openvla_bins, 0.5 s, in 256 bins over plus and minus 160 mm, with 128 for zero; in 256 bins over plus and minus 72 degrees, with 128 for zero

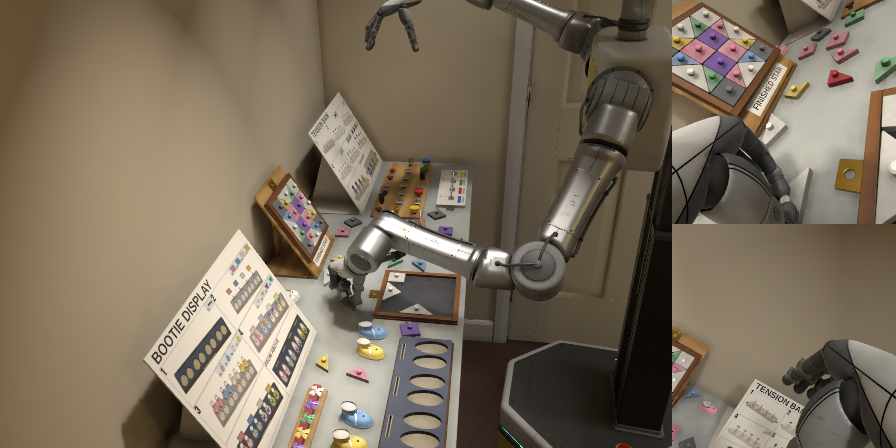R 148 -468 1617, 1 87 49, -94 -15 29, 104, tips 9 -10 133, 25 112 135, 7 113 135, -11 113 131. L 35 180 1496, 3 86 51, 51 43 -75, 0, tips 18 -38 122, 19 -61 124, 7 -47 77, -11 -43 68. Camera 880, -6 -88 -47

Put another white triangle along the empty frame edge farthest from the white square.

128 128 128 128 128 128 255 128 128 128 128 128 128 128 128 128 128 128 128 142 101 112 128 128 128 0 128 128 128 127 128 129 128 128 125 128 127 126
